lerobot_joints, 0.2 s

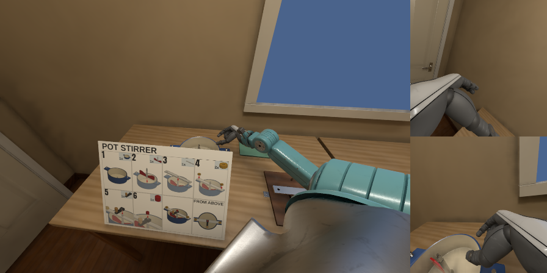R joints -18 40 25 119 41 -42 71, 457 -428 116, 61 52 -60, 66 -75 1, 23, tips 15 21 124, 15 74 125, 7 43 72. L joints 80 37 -20 103 72 -83 80, 531 160 523, 17 -88 -45, -98 -18 -3, 96, tips 15 12 123, 21 -106 124, 4 -106 125. Torso joints 357. Base. Head -40 40. Camera 116 -55 553, 59 -49 -64, -64 -76 0
{"right_j1.pos": -18.1, "right_j2.pos": 40.2, "right_j3.pos": 24.8, "right_j4.pos": 118.7, "right_j5.pos": 41.5, "right_j6.pos": -42.1, "right_j7.pos": 70.8, "right_grip.pos": 24, "right_thumb_x.pos": 15.0, "right_thumb_y.pos": 20.5, "right_thumb_z.pos": 124.2, "right_index_x.pos": 14.7, "right_index_y.pos": 73.7, "right_index_z.pos": 125.0, "right_middle_x.pos": 6.5, "right_middle_y.pos": 43.4, "right_middle_z.pos": 71.9, "left_j1.pos": 80.2, "left_j2.pos": 37.0, "left_j3.pos": -19.8, "left_j4.pos": 102.9, "left_j5.pos": 71.5, "left_j6.pos": -82.8, "left_j7.pos": 80.1, "left_grip.pos": 100, "left_thumb_x.pos": 15.1, "left_thumb_y.pos": 11.9, "left_thumb_z.pos": 123.1, "left_index_x.pos": 21.2, "left_index_y.pos": -105.6, "left_index_z.pos": 124.3, "left_middle_x.pos": 4.1, "left_middle_y.pos": -106.2, "left_middle_z.pos": 125.3, "t1.pos": 357.0, "forward.pos": 0.0, "left.pos": 0.0, "turn_left.pos": 0.0, "pan.pos": -40.1, "tilt.pos": 40.1}

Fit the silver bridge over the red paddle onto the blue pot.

{"right_j1.pos": -27.0, "right_j2.pos": 46.3, "right_j3.pos": 32.0, "right_j4.pos": 112.7, "right_j5.pos": 55.4, "right_j6.pos": -34.8, "right_j7.pos": 63.0, "right_grip.pos": 27, "right_thumb_x.pos": 15.0, "right_thumb_y.pos": 18.7, "right_thumb_z.pos": 124.1, "right_index_x.pos": 14.6, "right_index_y.pos": 75.2, "right_index_z.pos": 124.9, "right_middle_x.pos": 6.5, "right_middle_y.pos": 43.4, "right_middle_z.pos": 73.9, "left_j1.pos": 80.0, "left_j2.pos": 37.0, "left_j3.pos": -19.8, "left_j4.pos": 103.0, "left_j5.pos": 71.5, "left_j6.pos": -82.7, "left_j7.pos": 80.2, "left_grip.pos": 100, "left_thumb_x.pos": 15.1, "left_thumb_y.pos": 11.9, "left_thumb_z.pos": 123.1, "left_index_x.pos": 21.2, "left_index_y.pos": -105.6, "left_index_z.pos": 124.3, "left_middle_x.pos": 4.1, "left_middle_y.pos": -106.1, "left_middle_z.pos": 125.3, "t1.pos": 358.1, "forward.pos": 0.0, "left.pos": 0.0, "turn_left.pos": 0.0, "pan.pos": -40.1, "tilt.pos": 40.1}
